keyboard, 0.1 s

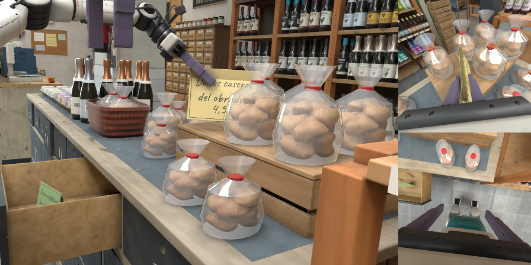R -139 -26 552, 0 100 0, 51 0 -86, 128. L 36 51 1031, 76 65 -6, -7 -1 -100, 24. Camera 1205, 1 19 98, 100 -5 0

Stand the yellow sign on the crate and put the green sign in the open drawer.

L> d8 f6 w2 x23
